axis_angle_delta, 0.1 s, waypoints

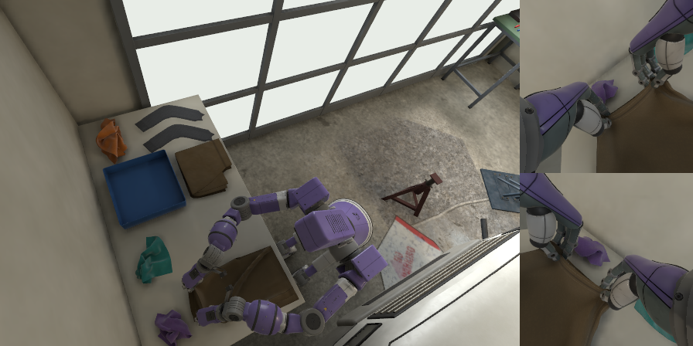R 713 -148 54, 8 8 -99, 99 6 8, 0, tips 18 46 121, 26 57 125, 4 54 124, -13 52 122. L 726 -23 54, 5 -9 -99, -96 28 -8, 0, tips 15 -46 121, 19 -61 127, 3 -55 125, -12 -51 122. Base. Camera 729 39 1469, -36 -32 -87, -83 54 15

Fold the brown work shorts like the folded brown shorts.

right position: -0.5 -0.1 3.0; rotation: -0.16 -0.99 -0.02 1.6; thumb: 0.2 2.5 -1.4; index: -0.6 -1.9 -0.8; middle: 0.1 -0.7 -0.4; ring: 0.0 0.1 0.0
left position: -0.5 0.2 3.0; rotation: -0.36 -0.93 -0.01 1.6; thumb: 0.5 -2.5 -1.4; index: 0.0 2.6 -1.1; middle: 0.1 1.0 -0.5; ring: 0.0 0.0 0.0
base: 0.0 0.0 0.0
